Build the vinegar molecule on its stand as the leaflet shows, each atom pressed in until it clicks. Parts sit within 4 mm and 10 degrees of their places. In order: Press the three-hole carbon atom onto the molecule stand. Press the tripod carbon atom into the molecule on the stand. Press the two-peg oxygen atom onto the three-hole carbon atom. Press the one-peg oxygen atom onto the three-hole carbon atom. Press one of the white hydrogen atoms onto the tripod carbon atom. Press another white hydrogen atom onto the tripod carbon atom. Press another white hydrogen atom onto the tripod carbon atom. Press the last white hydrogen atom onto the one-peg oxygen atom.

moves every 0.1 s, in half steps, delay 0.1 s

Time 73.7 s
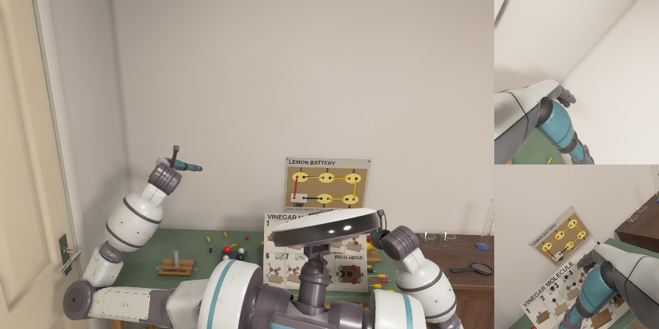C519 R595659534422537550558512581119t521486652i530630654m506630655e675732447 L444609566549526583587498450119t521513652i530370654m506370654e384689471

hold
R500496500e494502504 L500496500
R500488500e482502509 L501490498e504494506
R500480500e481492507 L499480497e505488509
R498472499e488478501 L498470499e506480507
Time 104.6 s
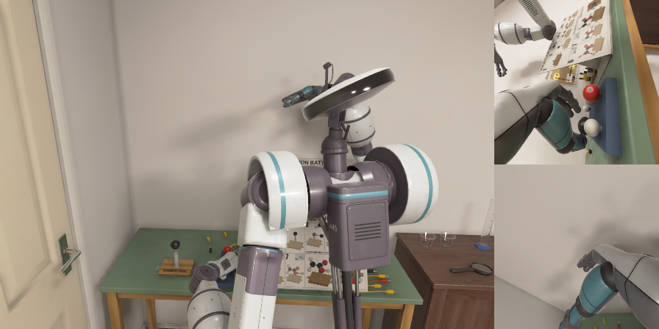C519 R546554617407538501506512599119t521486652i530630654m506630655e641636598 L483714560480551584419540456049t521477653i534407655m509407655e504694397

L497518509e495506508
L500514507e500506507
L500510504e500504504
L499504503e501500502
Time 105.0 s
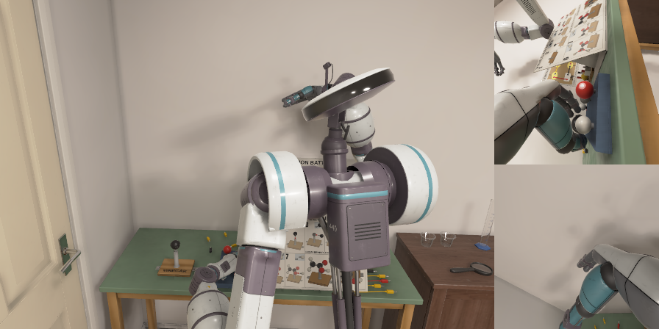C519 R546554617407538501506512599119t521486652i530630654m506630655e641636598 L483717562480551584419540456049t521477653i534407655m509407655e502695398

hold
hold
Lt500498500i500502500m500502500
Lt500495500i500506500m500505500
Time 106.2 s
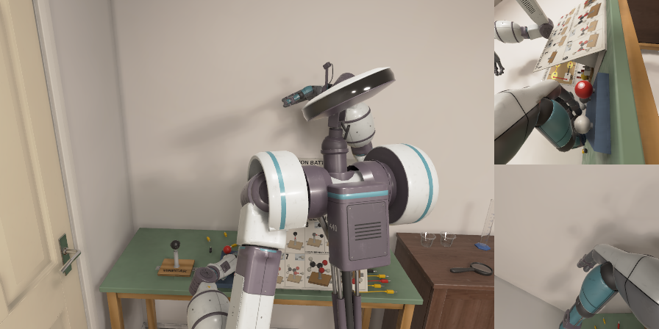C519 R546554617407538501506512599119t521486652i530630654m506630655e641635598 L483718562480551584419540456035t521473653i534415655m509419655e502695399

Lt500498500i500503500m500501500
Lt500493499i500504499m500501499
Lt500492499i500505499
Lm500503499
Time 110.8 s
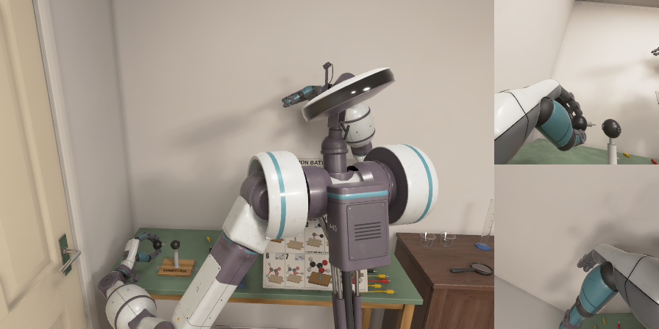C519 R546554617407538501506512599119t521486652i530630654m506630655e641636598 L408700571557526578536578448029t523470653i534419654m509422654e459694435

L507496500498498508500
L512496500498498511500
L513496499498498511500t501473493
L512498500498498508500
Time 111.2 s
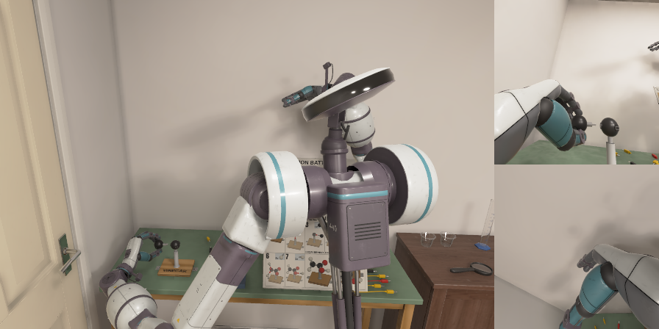C519 R546554617407538501506512599119t521486652i530630654m506630655e641636598 L410700571554530579532579448029t523470653i534419654m509422654e459694433

L507498500
L504500500
hold
hold
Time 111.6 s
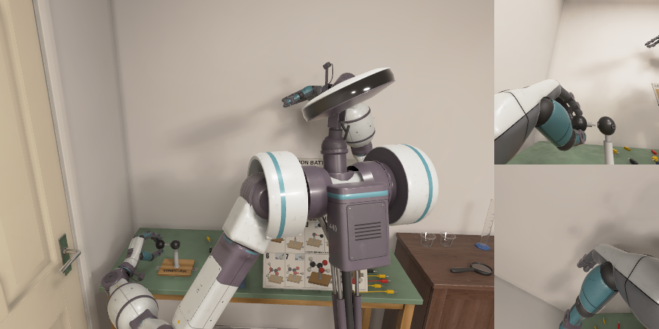C519 R546554617407538501506512599119t521486652i530630654m506630655e641636598 L411699571553532579530580447029t522470654i534419654m509422654e460694431

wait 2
L503500501
hold
L507498500
L509498499
L509500499
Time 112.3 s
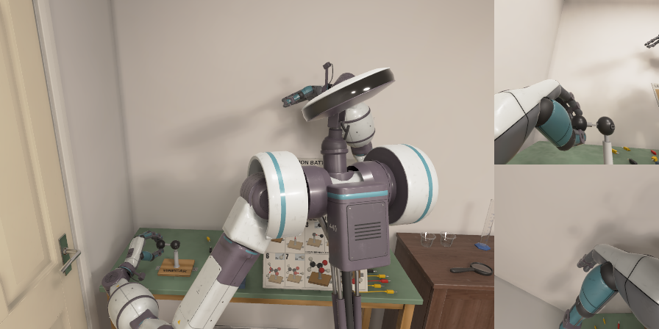C519 R546554617407538501506512599119t521486652i530630654m506630655e641636598 L412699571553532579530580447029t522470654i534419654m509422654e460694431

L507500500
Lt502472491i498513496m500512495
Lt502473492i498513497m500511496
L502500499i498512497
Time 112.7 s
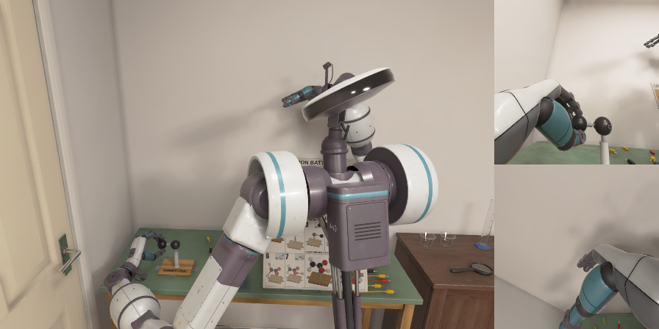C519 R546554617407538501506512599119t521486652i530630654m506630655e641636598 L413699571552532579530580447029t522470654i534419654m509422654e461694430

hold
hold
hold
L503498501496502500500
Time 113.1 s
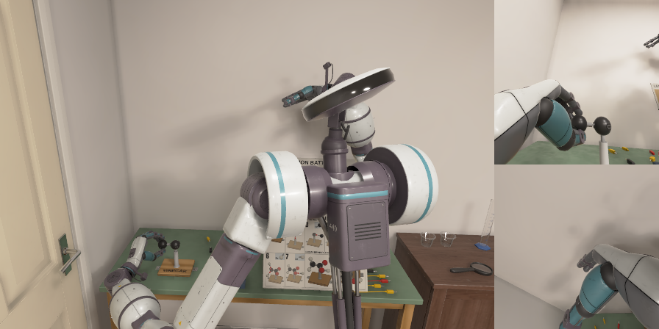C519 R546554617407538501506512599119t521486652i530630654m506630655e641636598 L414699571553532579530580448029t522469653i534418655m509422654e461694430

L507498500491502501500
L511498502491500501500t502472491i498514496m499512495
L516500502
L518502503t502469490i498515495m499514494
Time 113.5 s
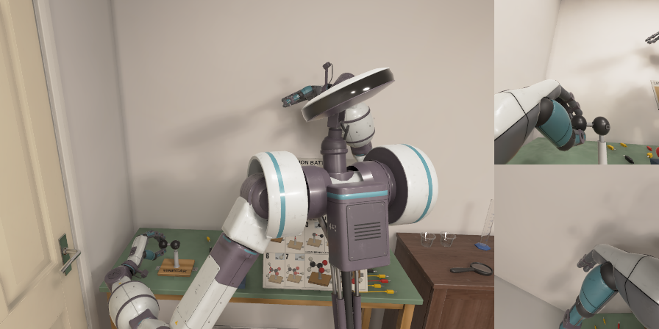C519 R546554617407538501506512599119t521486652i530630654m506630655e641636598 L415699571552536577530577443029t521469653i534418655m509421654e459692427

L519502504t504466489i497517495m500516494e510506501
Lt504465488i497518494m500517493e508506502
hold
L507500503
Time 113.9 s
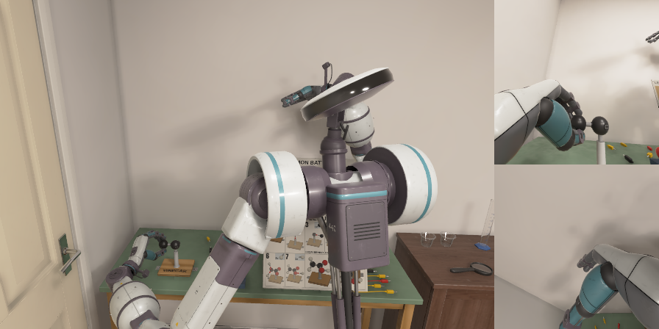C519 R545554617407538501506512599119t521486652i530630654m506630655e641636598 L415699571552536577530577444028t520468653i534418655m509421654e460693426

L498500501
L494500499
L493498500
L493498500
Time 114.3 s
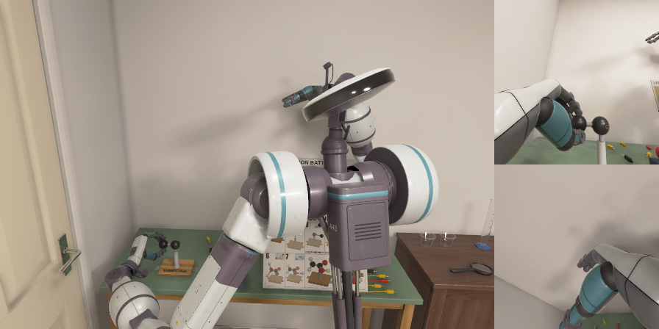C519 R546554617407538501506512599119t521486652i530630654m506630655e641636598 L415699571553536577530577443028t522469653i534418655m509422654e459692427

hold
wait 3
Lt501481496i499509498m499508497
L497500499t499500500i500501500m500501500
Lt500501500i500499500m500499500
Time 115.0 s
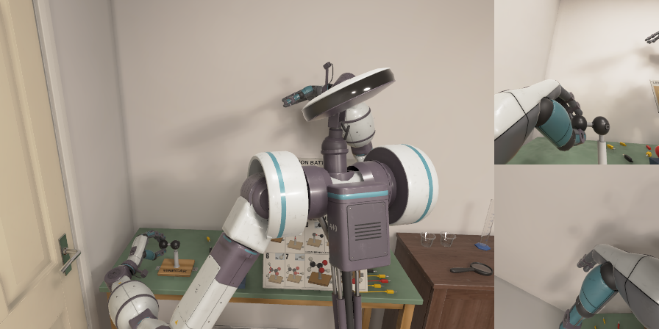C519 R546554617407538501506512599119t521486652i530630654m506630655e641635598 L414699571553537577529577443029t522470654i534418655m509422654e458692427

L499500498
Lt500499500i499499500m500499500
Lt500500499i500499500m500499500
Lt500503500i500495500m500494500
Lt499505499i500491499m500488499
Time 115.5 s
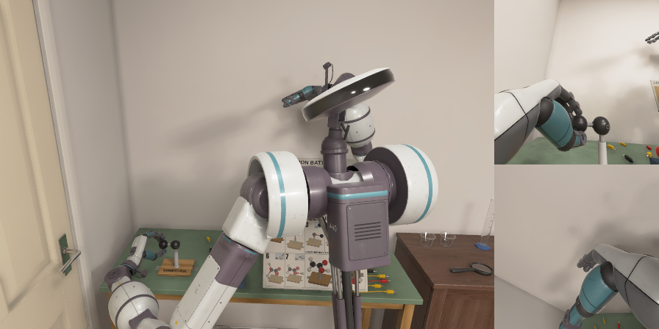C519 R546554617407538501506512599119t521486652i530630654m506630655e641636598 L414699571553536577530577443034t522472653i534416655m509420654e459692427

Lt499504500i499494500m500489500
Lt499500500i500498500m500495500
Lt499500500i500499500m500498501
L496498498
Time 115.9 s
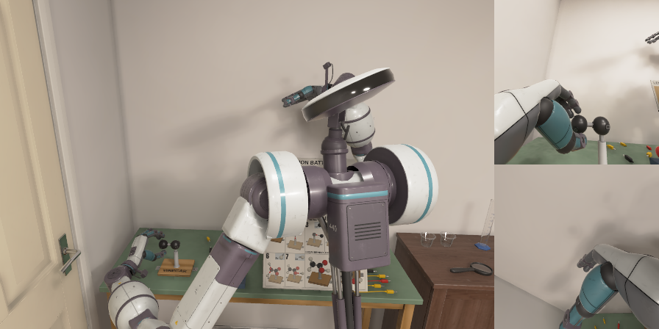C519 R546554617407538501506512599119t521486652i530630654m506630655e641636598 L414699571553536577530577443046t521476653i534409655m509409654e459692427

L491496494m500499500
L484494486
L479492482
L474484479499502503500
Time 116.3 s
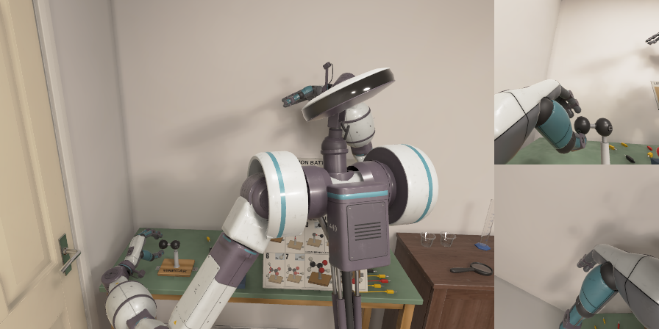C519 R546554617407538501506512599119t521486652i530630654m506630655e641636598 L412698569553536577529577443047t521476653i534408654m509408654e458691426

L473478477502504506500e485488495
L480468480506506513500
L496462486507508519500
L516456495509510525500
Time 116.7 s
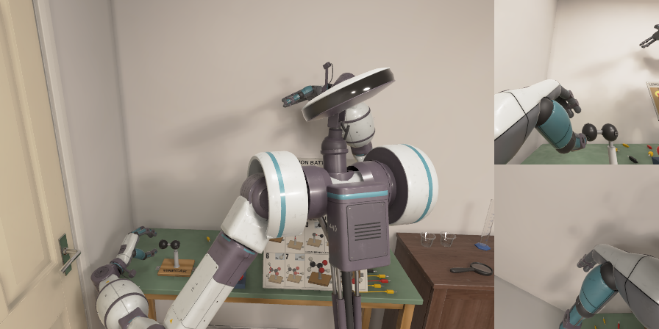C519 R546554617407538501506512599119t521486652i530630654m506630655e641636598 L407691564552539576520581445047t521476653i534408654m509408654e454688425

L533458503511512528500
L551466510513514532500
L562474515513514532500e505508508
L569480518513514532500e509510511
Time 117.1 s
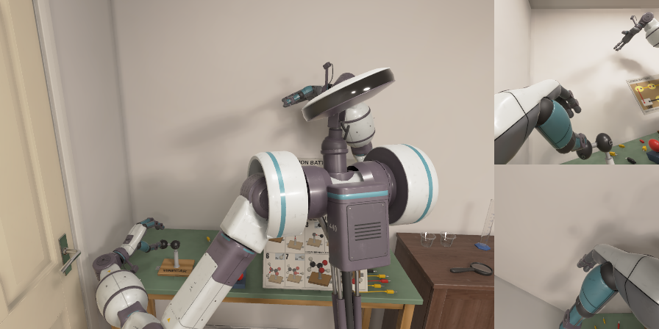C519 R546554617407538501506512599119t521486652i530630654m506630655e641636598 L416685565550543575498587451047t521476653i534408654m509408654e453687425

L571484521512514533500e508508512
L572490523512514533500
L571496521512514530500
L572498520512514530500
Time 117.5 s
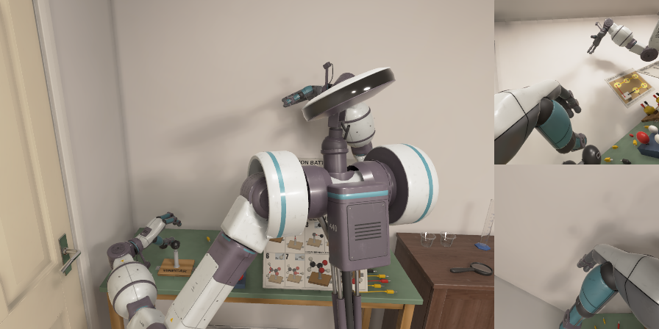C519 R546554617407538501506512599119t521486652i530630654m506630655e641635598 L431682569546548575472588461047t521476653i534408654m509408654e455689427

L572500523513514532500e504508514
L572504523513514532500e505510518
L570506524512514533500e502508518
L572510523512516533500
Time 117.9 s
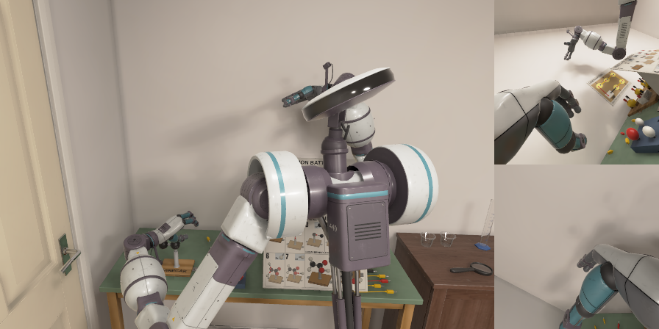C519 R546554617407538501506512599119t521486652i530630654m506630655e641636598 L447683574541551576448581474047t521476653i534408654m509408654e456691429

L569512522512516530500
L567518523512514530500
L567522523512514533500e502506518
L565528523512514533500
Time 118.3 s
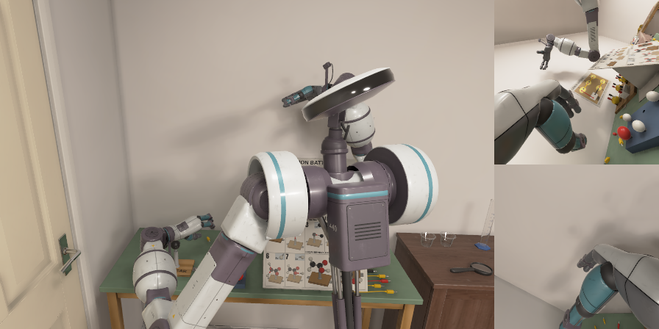C519 R546554617407538501506512599119t521486652i530630654m506630655e641636598 L462686579536553577427568488047t521476653i534408654m509408654e456692433

L562532522512514533500
L556540521511514531500
L549546521512512530500
L540554517511512528500
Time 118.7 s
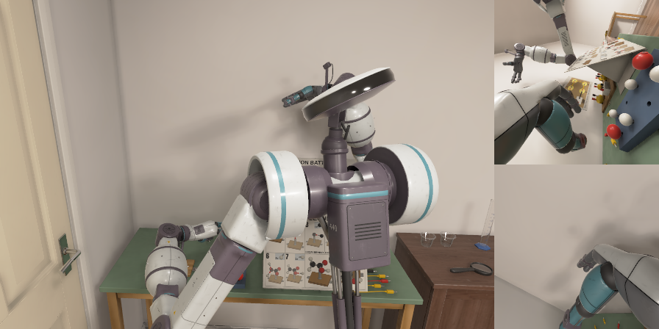C519 R546554617407538501506512599119t521486652i530630654m506630655e641635598 L475694584531554579412548502047t521476653i534408654m509408654e456693437

L531556515510512527500e506510517
L520550516506508520500e508510516
L513542513503506512500
L505528508503504508500
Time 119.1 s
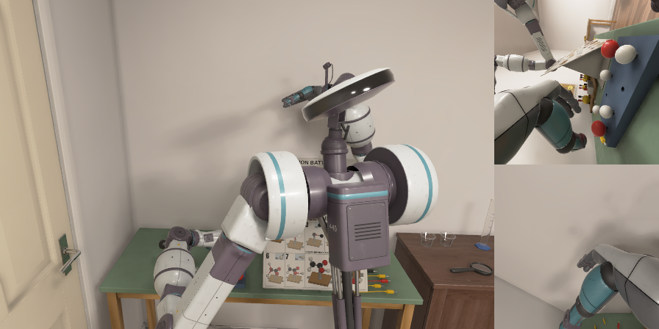C519 R546554617407538501506512599119t521486652i530630654m506630655e641635598 L481707588527553580406531512047t521476653i534408654m509408654e458696441

L502518503
hold
L500502500
hold
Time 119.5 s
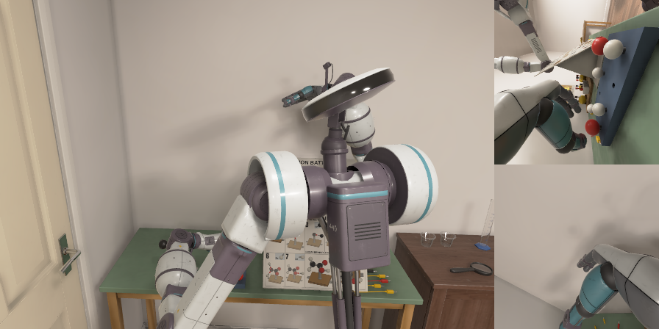C519 R546554617407538501506512599119t521486652i530630654m506630655e641636598 L481709588527553581405530512047t521476653i534408654m509408654e459696442

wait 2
L501504502498498501500
L503508505
L504514509497496502500
L503520512495494503500
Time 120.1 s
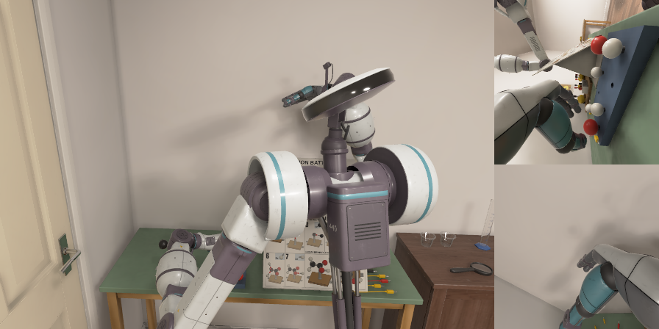C519 R546554617407538501506512599119t521486652i530630654m506630655e641636598 L482710589526554580405529511047t521476653i534408654m509408654e459696442

L505522511
L505522511
L505520511
L505518511
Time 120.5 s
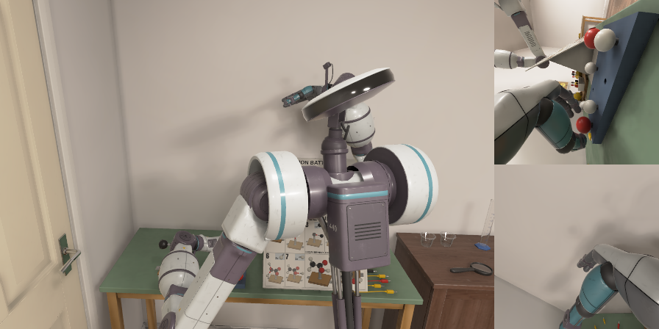C519 R546554617407538501506512599119t521486652i530630654m506630655e641636598 L482715592523556580404528508047t521476653i534408654m509408654e459697443

L503516508
L500510504
L501504502
hold
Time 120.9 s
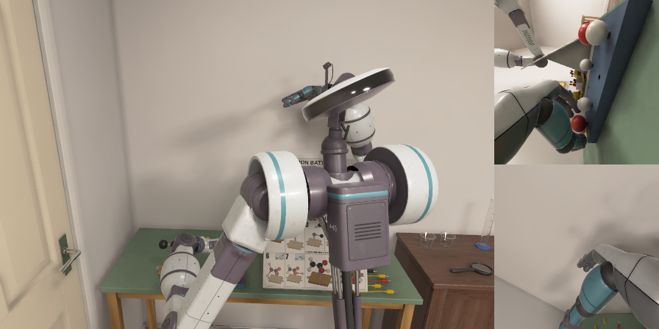C519 R546554617407538501506512599119t521486652i530630654m506630655e641636598 L483718593523555580404528508047t521476653i534408654m509408654e461698445

Lt500498500i500501500m500501500
Lt500495500i500504500m500505500
hold
Lt500495500i500504500m500505500
Lt500496500i500504500m500505500
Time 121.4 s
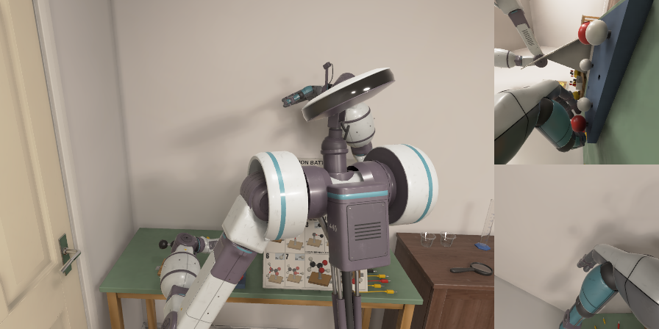C519 R546554617407538501506512599119t521486652i530630654m506630655e641636598 L483718593523556580404528508039t521472653i534412654m509413654e461698445

Lt500496500i500504500m500505500
Lt500496500i500504500m500505500
Lt500496500i500504500m500505500
Lt500501500i500499500m500505500
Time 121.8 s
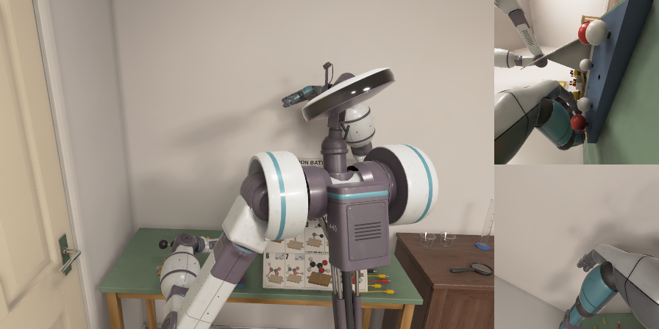C519 R546554617407538501506512599119t521486652i530630654m506630655e641636598 L483718593523556580404528508030t521468653i534416655m509419655e461698445

Lt500498500i500501500m500501500
Lt501494499i499502500m500501499
Lt501494499m500500499
Lm500502499
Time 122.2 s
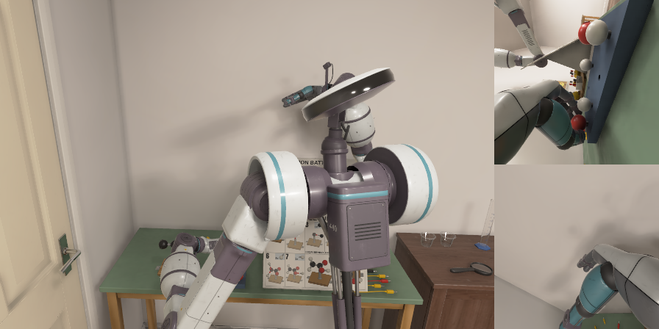C519 R546554617407538501506512599119t521486652i530630654m506630655e641636598 L483718593523556580404528508030t521468653i534416655m509419655e461698445

Lt500495499i500503499
hold
hold
L500494500t501489498i499506499m500506499
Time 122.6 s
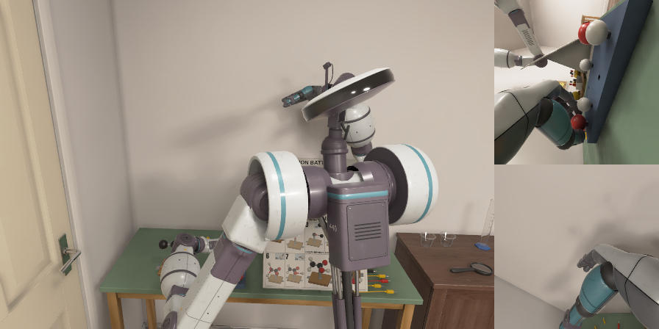C519 R546554617407538501506512599119t521486652i530630654m506630655e641636598 L483718593523556580404528508029t521467653i534416655m509419654e461698445

L500488500t502480495i499510498m499510497
L500478500t503472491i498515496m499514495
L500470500499498503500t503471491m499513494e493496500
L498466501497496507500t503471490i498516495m499514494e487492499
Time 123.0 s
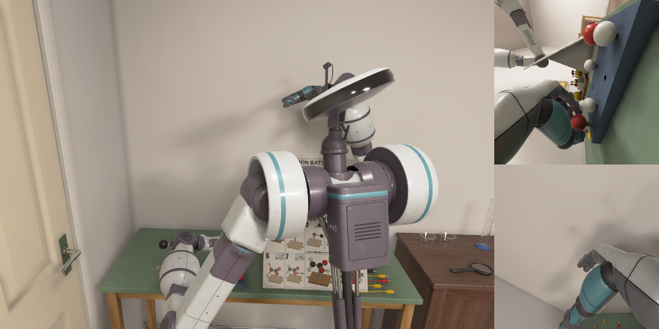C519 R546554617407538501506512599119t521486652i530630654m506630655e641636598 L483714593523556580404528508026t521465653i534417655m509421655e460697445

L499468503493494512500e477486498
L498468504490490518500t502474492i498515496m500512496e467478500
L495470503487488525500t502476493i497514496m500510496e461476502
L492472503487486528500t502475492i497515496m500511496
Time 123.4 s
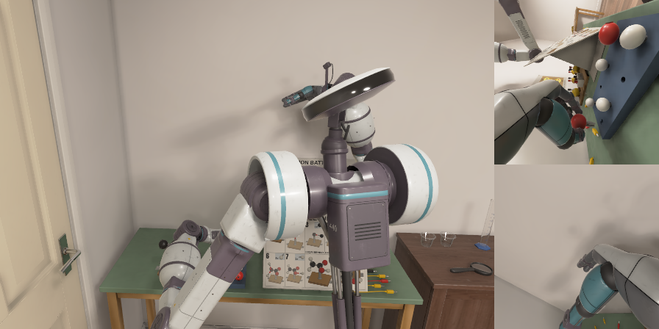C519 R546554617407538501506512599119t521486652i530630654m506630655e641635598 L482707594509563577401514499025t521465653i535416655m508421654e453693445

L489472505485484529500t502473491i497516495m500512495
L483474506485484529500t502475492i498515496
L479478509485484529500t503471490i497517495m500513494
L478484507485484529500t503472491m500513495
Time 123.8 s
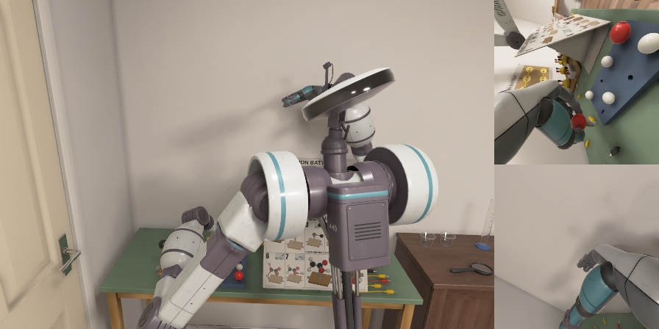C519 R546554617407538501506512599119t521486652i530630654m506630655e641635598 L478703595488570570401495488025t521465653i535417655m509421654e447689449

L477486508485484529500t503471490
L475488506485486529500t503468489i497519495m499514494
L474490507485484529500t503466488i497520494m499515493
L475494506486484526500
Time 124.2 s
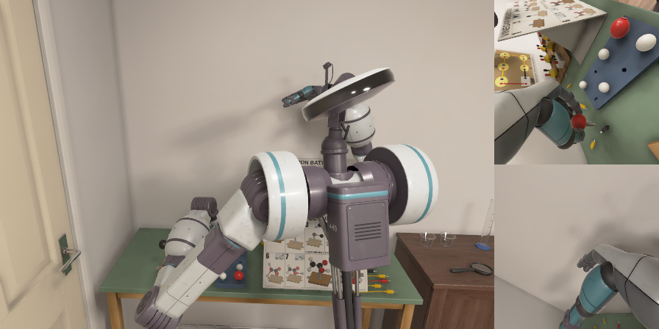C519 R546554617407538501506512599119t521486652i530630654m506630655e641636598 L472700596465572560406472479025t521464653i535417655m508421654e442687457

L478496507487486525500t504467488
L483496506489490519500
L488496503493492512500
L496498500497496507500t503469489i497518494m500514494
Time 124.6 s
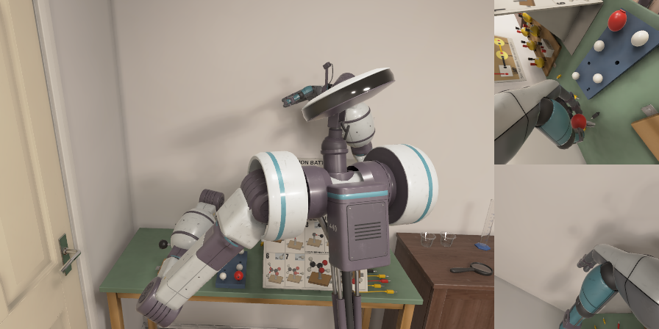C519 R546554617407538501506512599119t521486652i530630654m506630655e641635598 L466699597448569550415455473025t521464653i535417655m508422654e441686466

Lt503476493i497515496m500511496
Lt503477493m500510496
hold
hold
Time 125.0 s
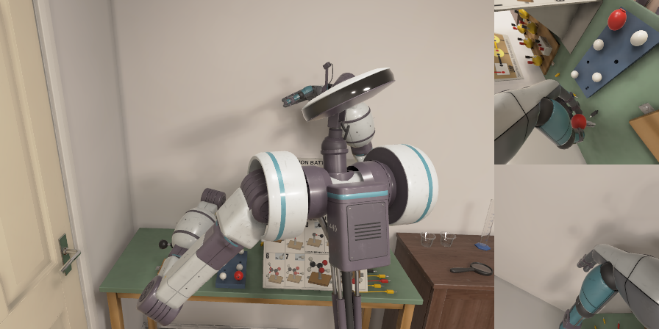C519 R546554617407538501506512599119t521486652i530630654m506630655e641636598 L466699597446568549416453473025t521465653i534416655m508421654e441686468

hold
L500502500
hold
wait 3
L502500503
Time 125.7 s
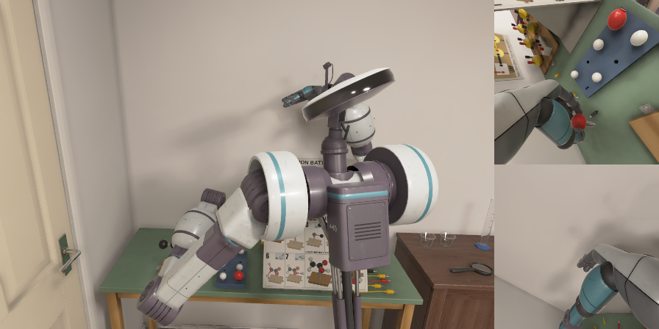C519 R546554617407538501506512599119t521486652i530630654m506630655e641636598 L466699597446568549416453473025t521465653i534416655m508421654e441686467

L506498506e495494508
L510494508500502500500e490490514
L512492511498504501500e488488518
L518492512498504501500e486486523
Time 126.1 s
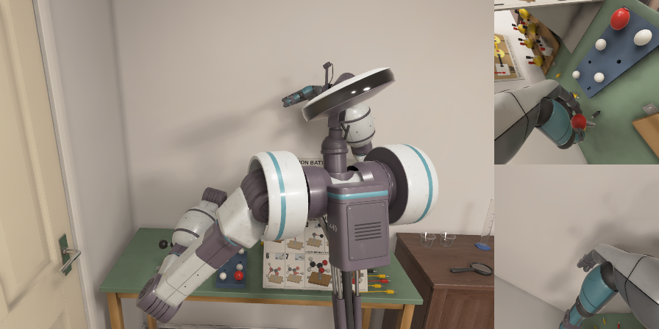C519 R546554617407538501506512599119t521486652i530630654m506630655e641635598 L468698598446568550416453473025t521465653i534416655m508421654e440685469

L520488516500504500500e484482527
L524490518500504500500e483480530
L526488519498504501500e481476534
L526486519498506501500e476472537
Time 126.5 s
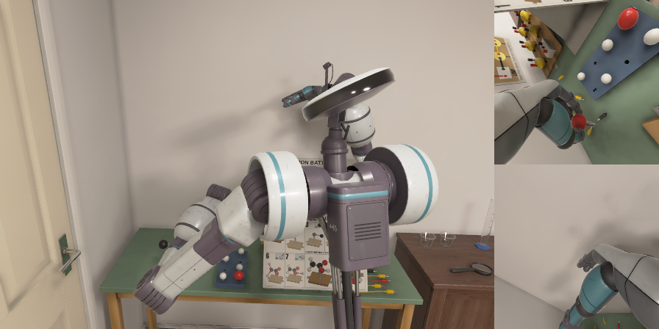C519 R546554617407538501506512599119t521486652i530630654m506630655e641636598 L473696602447568551416452476025t521465653i534416655m508421654e437681475

L529488519499506503500e474468538
L529490519499506503500t502475492i497516495m500511495e474464538
L526488519498506501500e473458539
L526492514498504501500t503472491i497518495m500513495e469454537
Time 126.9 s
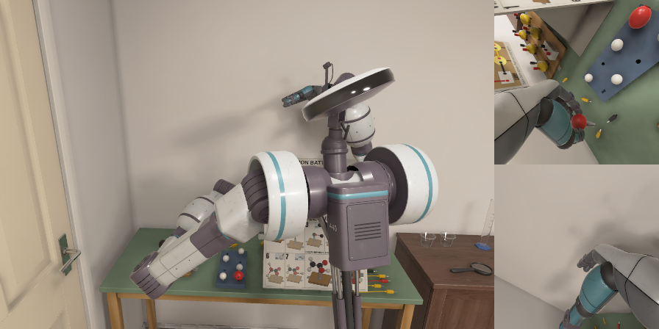C519 R546554617407538501506512599119t521486652i530630654m506630655e641635598 L479693606447567552416450480025t521465653i534416655m508421654e432674483

L525492513498504501500t503468489i497520494m500514494e469452537
L518494510499504503500t503472491i497518495m500512495e467446533
L512498507498504504500t503468489i497520494m500514494e466442529
L507500503t503467488i497520493m499515494e467440526
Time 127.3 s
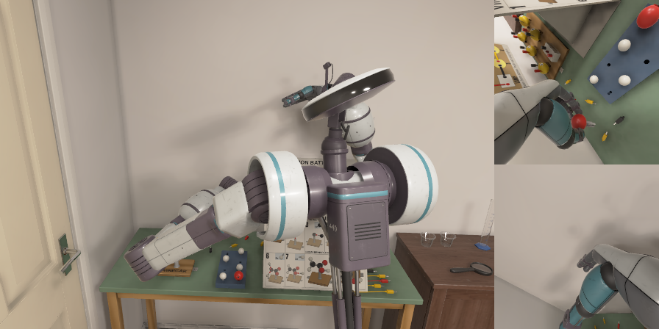C519 R546554617407538501506512599119t521486652i530630654m506630655e641636598 L484692608447566553417447482025t521465653i534417655m509421654e426664491

L503500501498502501500e466438522
L495506496497500502500e468436516
L488506496497498502500t504467488e470434512
L480508491498496501500e468434506
